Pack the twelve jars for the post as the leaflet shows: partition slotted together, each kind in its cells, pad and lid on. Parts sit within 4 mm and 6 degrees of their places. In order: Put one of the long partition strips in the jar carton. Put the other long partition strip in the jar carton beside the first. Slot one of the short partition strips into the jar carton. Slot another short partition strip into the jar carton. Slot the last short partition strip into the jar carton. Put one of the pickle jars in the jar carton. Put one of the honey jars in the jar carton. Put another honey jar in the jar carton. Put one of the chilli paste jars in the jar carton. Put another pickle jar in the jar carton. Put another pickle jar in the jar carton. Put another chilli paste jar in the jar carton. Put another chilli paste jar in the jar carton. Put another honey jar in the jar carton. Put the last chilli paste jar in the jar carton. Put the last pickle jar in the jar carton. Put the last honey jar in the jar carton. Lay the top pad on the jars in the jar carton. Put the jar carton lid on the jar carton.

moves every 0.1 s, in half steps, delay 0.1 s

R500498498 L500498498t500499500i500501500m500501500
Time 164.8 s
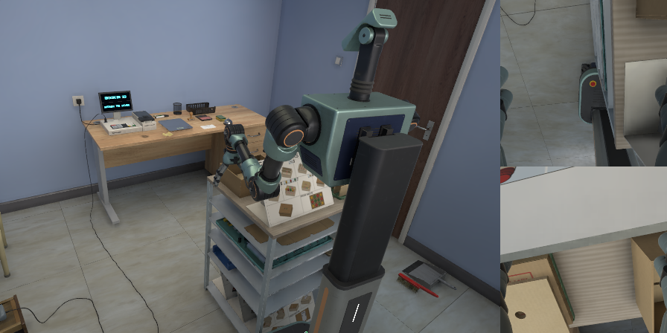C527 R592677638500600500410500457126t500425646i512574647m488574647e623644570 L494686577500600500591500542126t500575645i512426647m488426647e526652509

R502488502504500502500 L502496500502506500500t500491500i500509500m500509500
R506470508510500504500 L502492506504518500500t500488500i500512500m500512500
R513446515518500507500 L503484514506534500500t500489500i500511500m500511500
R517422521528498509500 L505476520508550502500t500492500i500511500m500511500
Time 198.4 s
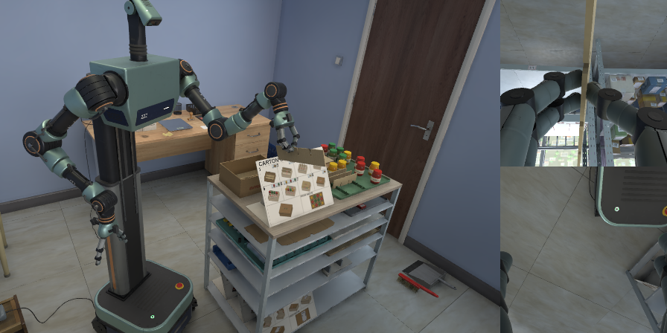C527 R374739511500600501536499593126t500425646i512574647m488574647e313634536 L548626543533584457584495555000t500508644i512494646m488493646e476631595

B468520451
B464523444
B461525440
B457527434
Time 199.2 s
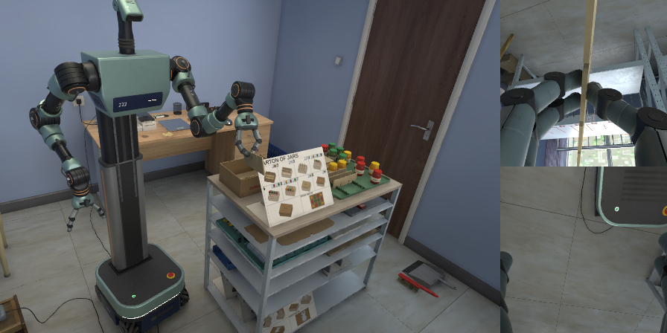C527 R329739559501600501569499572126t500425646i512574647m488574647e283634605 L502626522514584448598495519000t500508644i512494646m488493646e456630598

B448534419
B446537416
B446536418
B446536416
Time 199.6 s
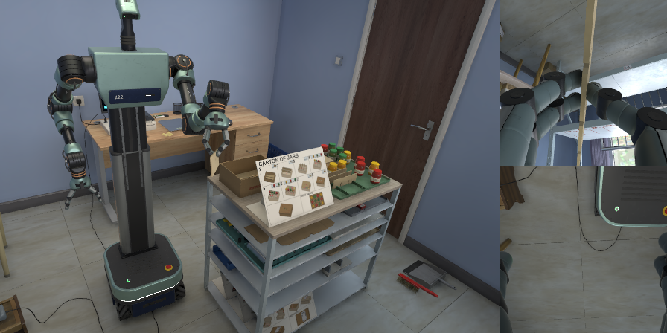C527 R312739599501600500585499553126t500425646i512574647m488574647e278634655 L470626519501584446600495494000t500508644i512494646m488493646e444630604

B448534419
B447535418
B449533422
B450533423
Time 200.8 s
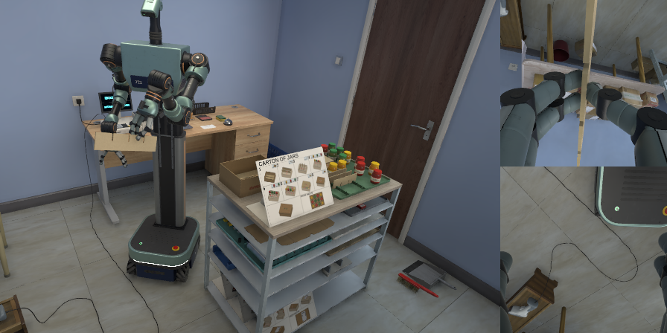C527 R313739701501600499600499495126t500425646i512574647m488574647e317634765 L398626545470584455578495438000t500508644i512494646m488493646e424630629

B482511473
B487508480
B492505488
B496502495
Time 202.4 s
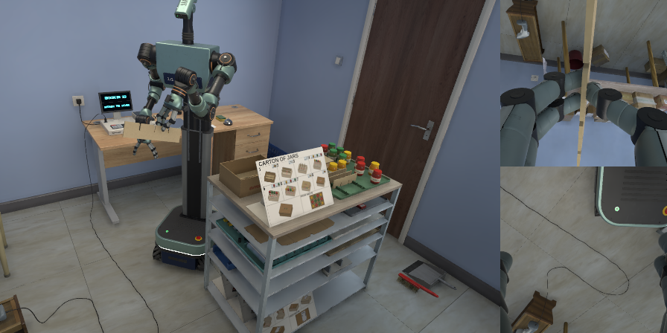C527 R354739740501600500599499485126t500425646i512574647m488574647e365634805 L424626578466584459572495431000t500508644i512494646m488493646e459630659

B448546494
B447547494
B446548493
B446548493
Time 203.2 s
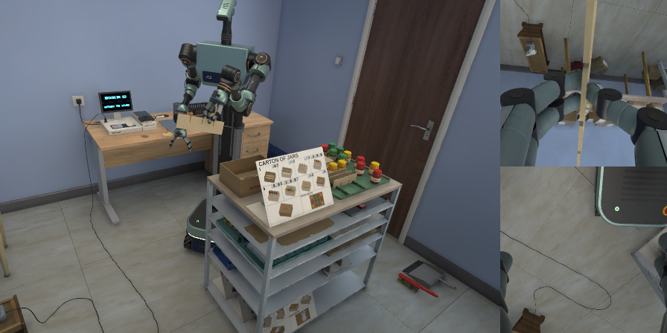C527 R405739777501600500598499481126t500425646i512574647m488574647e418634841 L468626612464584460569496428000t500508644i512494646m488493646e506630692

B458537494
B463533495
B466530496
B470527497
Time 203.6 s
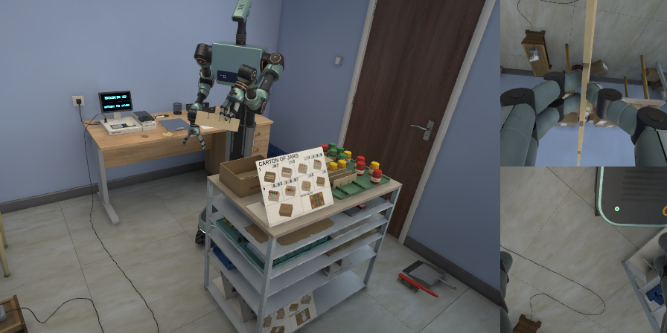C527 R424739791501600499598499480126t500425646i512574647m488574647e438634854 L485626625463584461568495427000t500508644i512494646m488493646e523630703

B475522497
B481517497
B486512498
B492507499
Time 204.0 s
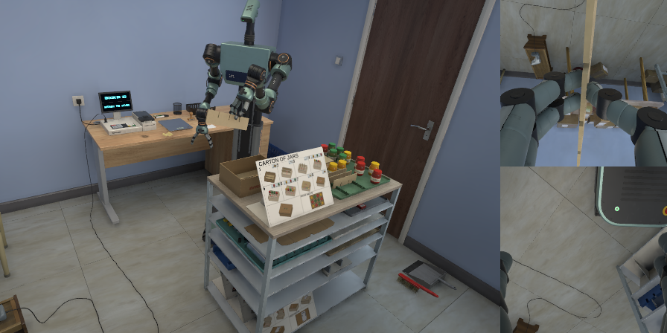C527 R435738798500600499598499479126t500425646i512574647m488574647e449634861 L494626631463584461567496426000t500508644i512494646m488493646e533630709

hold
hold
hold
hold
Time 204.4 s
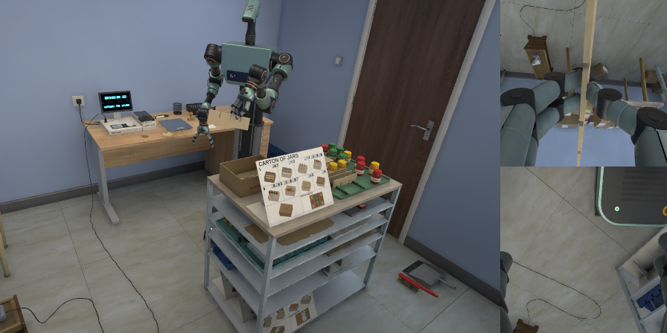C527 R435739798501600500598499479126t500425646i512574647m488574647e449634862 L494627631463584461567495426000t500508644i512494646m488493646e534630710

hold
hold
hold
hold
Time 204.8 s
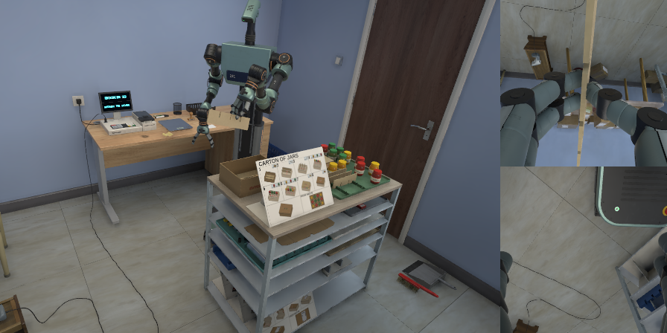C527 R435739798501600500598499479126t500425646i512574647m488574647e449634862 L494626631463584461567495426000t500508644i512494646m488493646e534630710

hold
hold
L512508508502500500500
L523522517504498498500
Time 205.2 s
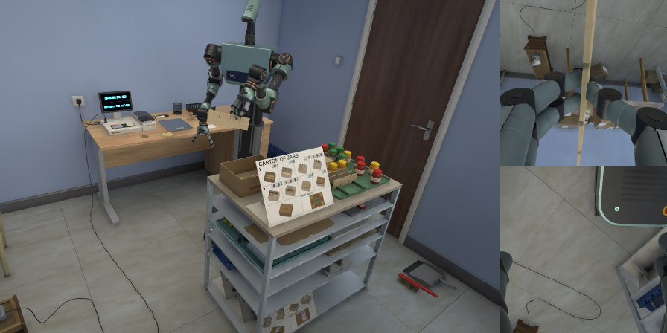C527 R435739798501600500598499479126t500425646i512574647m488574647e449634862 L494627632463585462567496426000t500508644i512494646m488493646e534631710

L537544524508498496500
L543564528510498494500
L547580530514498495500
L549590532516496493500
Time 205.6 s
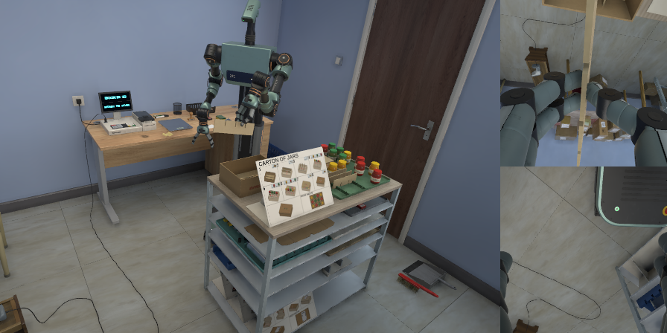C527 R435739798501600500598499479126t500425646i512574647m488574647e449634862 L503641637467589468569499427000t500508644i512494646m488493646e541639715

L547594530516496493500
L545594530516496493500
L545592530516496493500
L547592530516496493500
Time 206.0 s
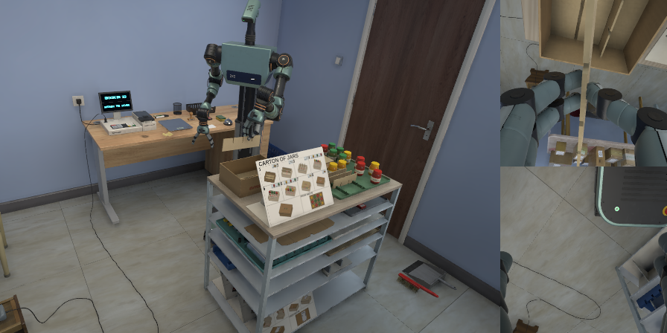C527 R435739798501600500598499479126t500425646i512574647m488574647e449634862 L513662644473594478571504430000t500508644i512494646m488493646e550646722

L547582530514496495500
L545570530514498495500
L537552526510498496500
L527530519504498498500
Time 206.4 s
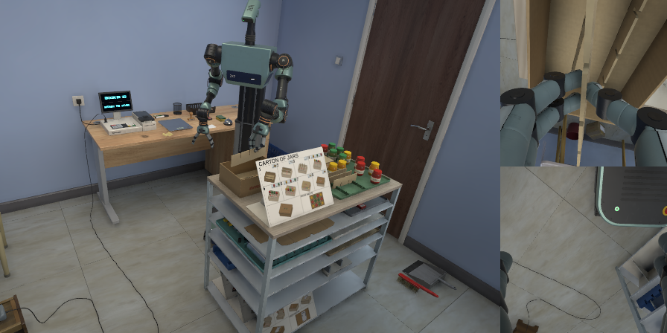C527 R435739798501600500598499479126t500425646i512574647m488574647e449634862 L523678650477596487573509432000t500508644i512494646m488493646e558651728

L516512511
hold
hold
L490502508502500500500
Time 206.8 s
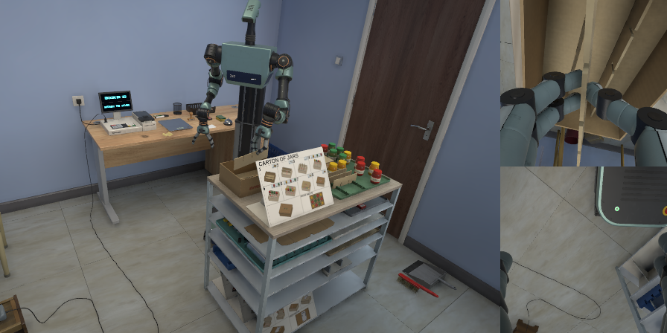C527 R435739798501600500598499479126t500425646i512574647m488574647e449634862 L525680651477597488573508432000t500508644i512494646m488493646e560651729

L481506515502500502500
L479514519502500502500
L483524517502502502500
L492544508502512502500
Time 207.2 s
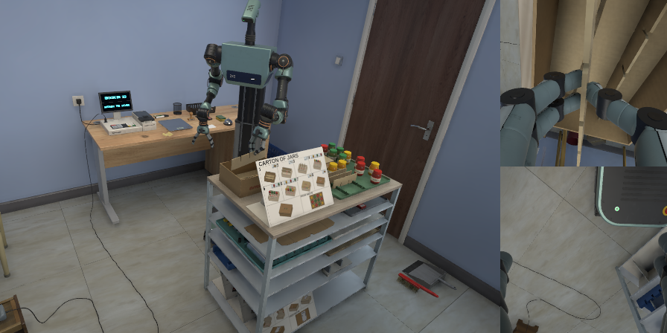C527 R435739798501600500598499479126t500425646i512574647m488574647e449634862 L520684654476597489573511432000t500508644i512494646m488493646e557653732

L502560498500522502500
L508570494500526500500
L508570494500526500500t500476486i500523486m500517492
L504560496500516500500
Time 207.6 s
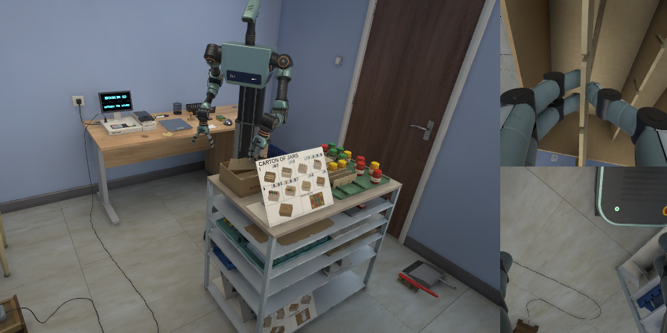C527 R435739798501600500598499479126t500425646i512574647m488574647e449634862 L521698653474596494559511420000t500508644i512493647m488494646e558653732

L500546500
L500546504i500522488m500520490
L502552504
L502560502
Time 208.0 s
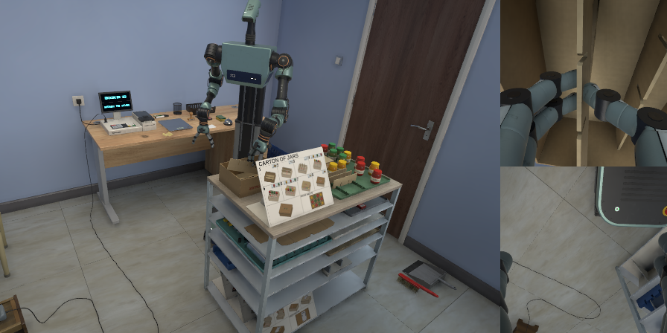C527 R435739800501600499598499479126t500425646i512574647m488574647e449634861 L521700653472596492557510418000t500504641i512490647m488492646e558652732

L504564500t500481490
L508556498t500487494
L512542498
hold
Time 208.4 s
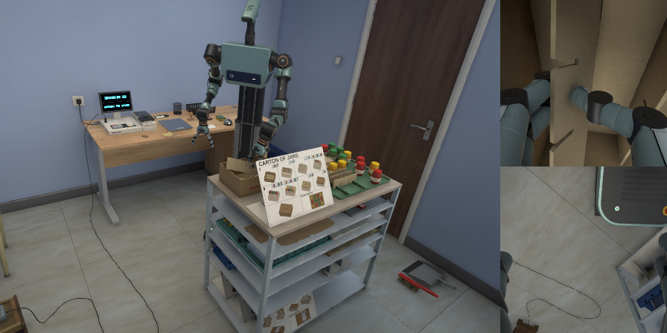C527 R435739799501600499598499479126t500425646i512574647m488574647e449634861 L521705653472596494557512419000t500496636i512486649m488486648e558653732

hold
L506510502
L506494502t500493497i500523490m500521491
L506466500t500497498i500508497m500507497
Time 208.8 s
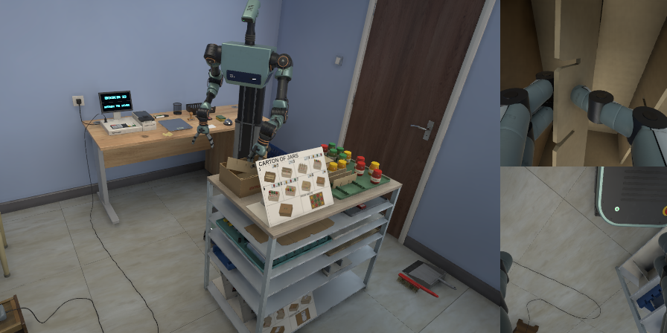C527 R435739798501600499598499479126t500425646i512574647m488574647e449634862 L521705653473596495557512419000t500498638i512486649m488487648e558653732

L506436500500500498500t500500499i500499500m500499500
L514420501t500501499i500497500m500497500
L532424503t500503500i500496500m500497500
L562436501500498500500i500497499m500497499
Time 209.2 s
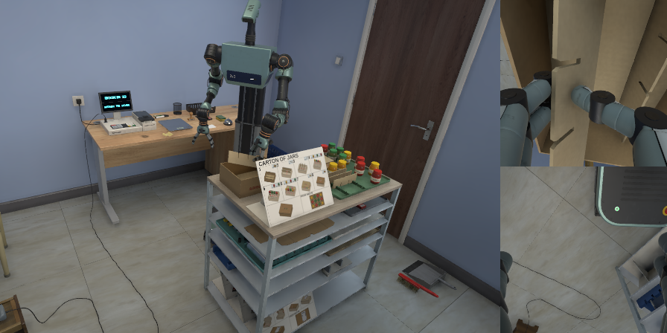C527 R435739798501600500598499479126t500425646i512574647m488574647e449634862 L525690653474596494558511419000t500499637i512483649m488483649e562652730

L588446498500496500500
L602448496t500501500
L604444498500496500500
L600440500500494500500
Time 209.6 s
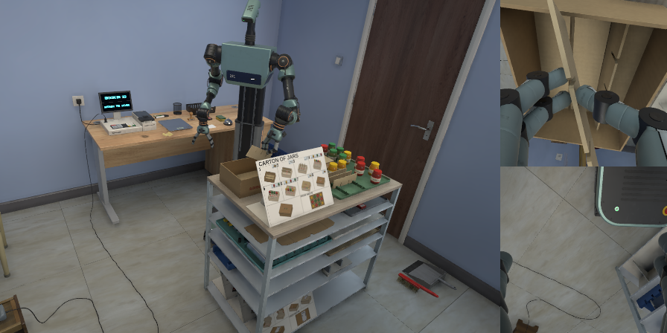C527 R435739798501600500598499479126t500425646i512574647m488574647e449634862 L545678652474596493560511421004t500502637i512479649m488481648e583647728

L596436500
L596432498500496498500
L594434498500494498500t500503503i500501499m500501500
L594432498500494500500t500508506i500502499m500502500
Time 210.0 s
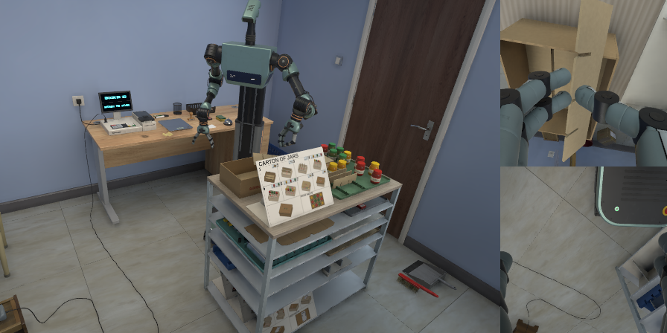C527 R435739798501600500598499479126t500425646i512574647m488574647e449634862 L566665651475597492563510423004t500502638i512481648m488481648e605634727

L594432498500494500500t500511506i500503499m500503499
L594434498500494500500t500510505i500503499
L596434498t500507503m500502499
L596438500500496500500t500504502
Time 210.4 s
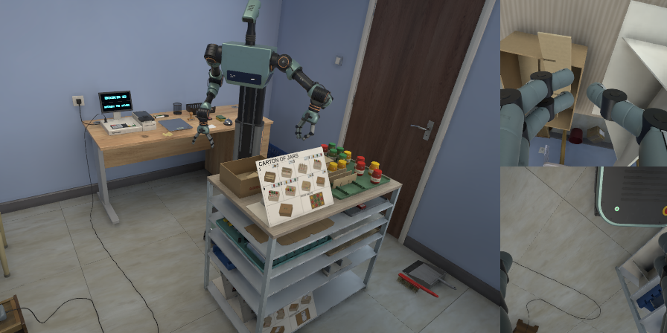C527 R435739798501600500598499479126t500425646i512574647m488574647e449634862 L587650650475597491566510426013t500513644i512484647m488484647e622615729

L600440498500494500500
L594448498
L584460499498498498500t500501500
L566470499
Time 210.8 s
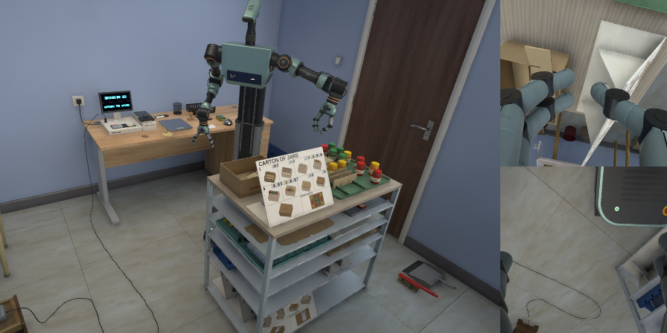C527 R435739798501600500598499479126t500425646i512574647m488574647e449634862 L609639649476597490568509428014t500515645i512484647m488484647e631597733

L542482500500498500500
L520490501
hold
L498498502
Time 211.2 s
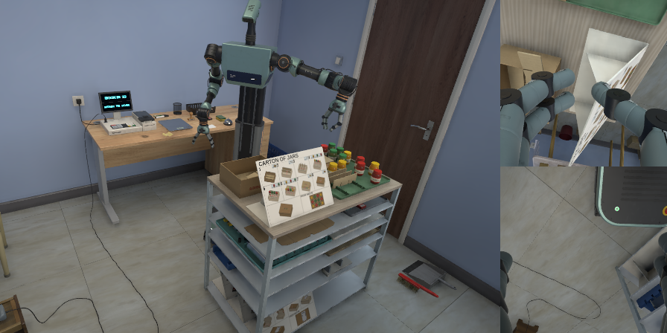C527 R435739798501600500598499479126t500425646i512574647m488574647e449634862 L614637649476596490569510428015t500516645i512484647m488484647e632594733

hold
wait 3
L496498504
hold
hold
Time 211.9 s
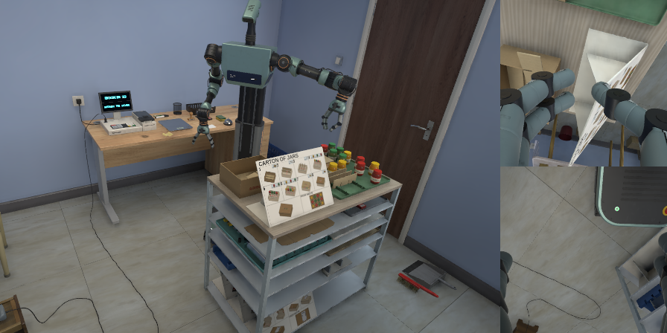C527 R435739798501600500598499479126t500425646i512574647m488574647e449634862 L614637649476597490569510428015t500516645i512484647m488484647e632593734

hold
B501499501
B503496502
B506491504
B509486507
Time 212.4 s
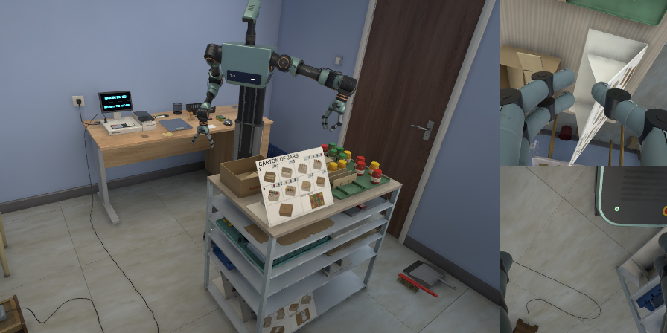C527 R434738797500600500598499479126t500425646i512574647m488574647e447634860 L614637649476596490569510429015t500516645i512484647m488484647e631593734

B512482510
B515478512
B518473514
B521469516
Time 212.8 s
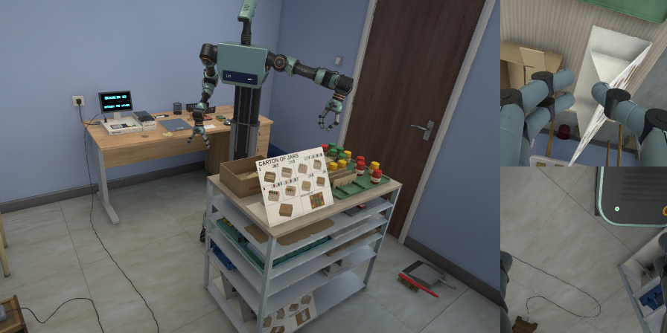C527 R424739792501600500598499482126t500425646i512574647m488574647e434634855 L609637650476597489571510431015t500516645i512484647m488484647e622593735

B523466518
B525462520
B528459522
B531456524
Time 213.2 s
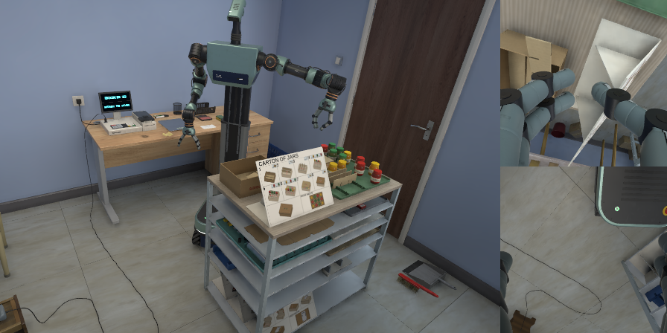C527 R407739782501600500599499488126t500425646i512574647m488574647e412634844 L599637650477597488575510435015t500516645i512484647m488484647e607593736

B534452526
B534450527
B535449527
B538445529
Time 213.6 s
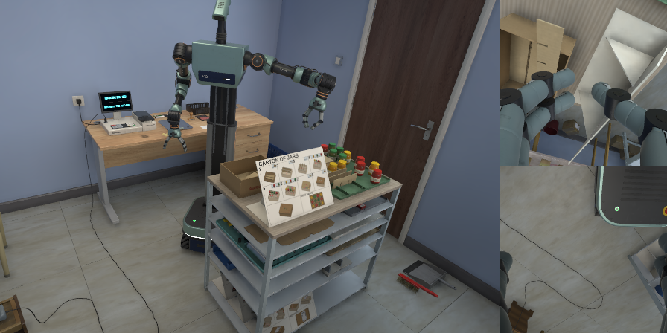C527 R384739765501600500600499496126t500425646i512574647m488574647e383634828 L586637650478597486580510441015t500516645i512484647m488484647e587593736

B539444530
B541442532
L496498498 B542441532
B542440532
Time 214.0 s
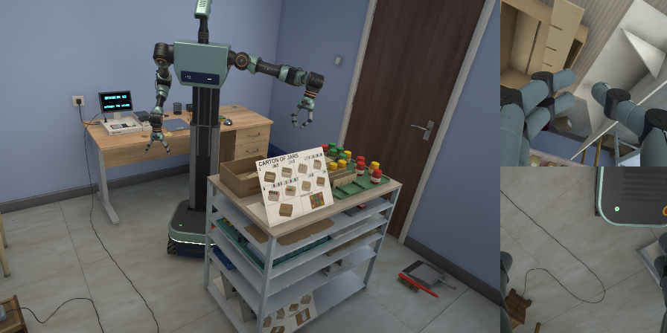C527 R360739744501600500600499505126t500425646i512574647m488574647e353634806 L572637648479597484586510449015t500516645i512484647m488484647e564594733

B543438533
B543438533
B541441531
B541441532
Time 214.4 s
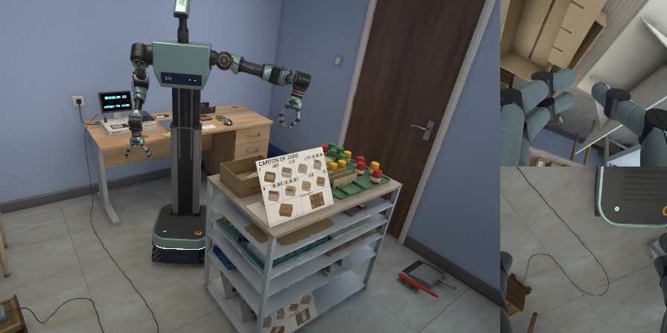C527 R335739719501600500599499515126t500425646i512574647m488574647e322634780 L555637644481597482590509458015t500516645i512484647m488484647e539594728

B541442532
B541442532
B539444530
B537447528
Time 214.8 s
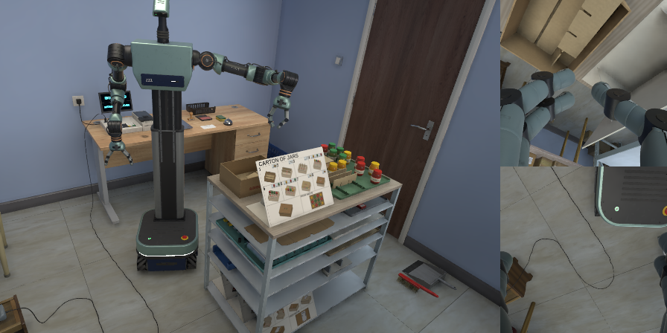C527 R314739692501600500597499525126t500425646i512574647m488574647e296634752 L541637639483597480594510467015t500516645i512484647m488484647e517594722

B536448528
B534451526
B533452525
B530456524
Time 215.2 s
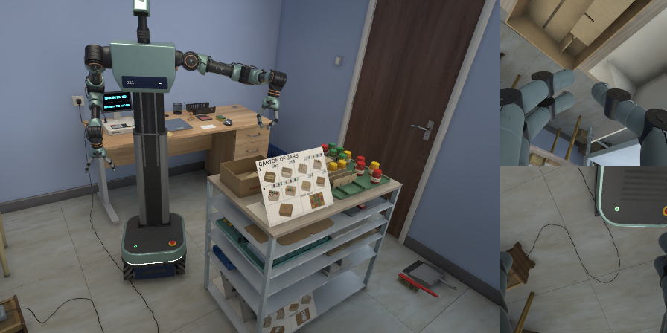C527 R298739668501600500595499533126t500425646i512574647m488574647e275634726 L528637634485597479596510475015t500516645i512484647m488484647e498594714

B528459522
B525463520
B523466518
B520471516
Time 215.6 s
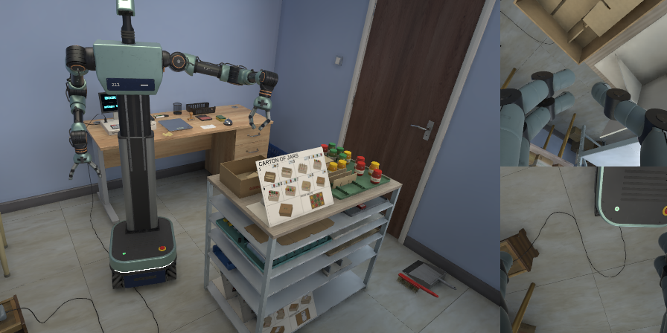C527 R287739648501600500592499539126t500425646i512574647m488574647e261634706 L519637629486597478598509481015t500516645i512484647m488484647e484594707

B517475513
B514478511
B511483509
B508488507
